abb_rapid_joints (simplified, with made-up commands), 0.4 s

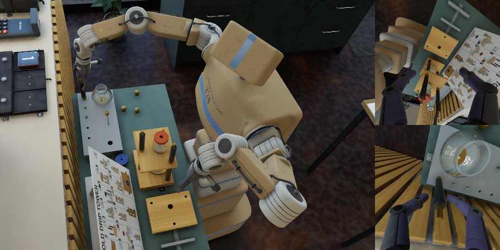R joints 98 33 -125 46 -60 24 11, 543 -441 109, 17 3 -99, -15 99 0, 37, tips 0 -27 146, 0 27 146. L joints 144 49 -107 135 -71 36 25, 289 240 317, 7 -16 -98, 92 40 0, 90, tips 0 54 146, 0 -53 147. Torso joints 462. Base. Camera 614 665 1436, -29 -47 -83, -93 35 13
T_ROB_R: MoveAbsJ [98.4,33.0,-124.8,45.6,-59.6,24.0,11.2], v10, fine, tool0;
T_ROB_R: g_MoveTo 37.4;
T_ROB_R: Set_thumb [0.0,-27.2,146.4];
T_ROB_R: Set_index [0.0,26.8,146.1];
T_ROB_L: MoveAbsJ [144.3,48.6,-106.8,135.2,-70.6,36.4,25.0], v10, fine, tool0;
T_ROB_L: g_MoveTo 90.4;
T_ROB_L: Set_thumb [0.0,53.7,145.8];
T_ROB_L: Set_index [0.0,-53.3,147.0];
Set_torso [462.0];
Set_base [0.0,0.0,0.0];

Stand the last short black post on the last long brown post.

T_ROB_R: MoveAbsJ [98.0,33.0,-124.5,45.6,-59.1,23.6,11.3], v10, fine, tool0;
T_ROB_R: g_MoveTo 37.3;
T_ROB_R: Set_index [0.0,27.7,146.1];
T_ROB_L: g_MoveTo 90.7;
T_ROB_L: Set_thumb [0.0,53.6,145.9];
T_ROB_L: Set_index [0.0,-53.6,147.0];
Set_base [0.2,0.1,0.0];
